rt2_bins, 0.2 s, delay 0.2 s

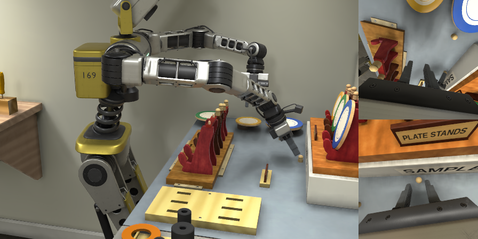R 634 -24 45, 54 -1 -84, -2 -100 -1, 35. L 498 166 153, -6 -30 -95, 98 -21 0, 29. Base. Camera 296 -1525 640, -5 95 -31, 100 5 0

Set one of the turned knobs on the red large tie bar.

0 135 127 117 128 128 128 174 128 128 128 128 128 128 187 128 128 128
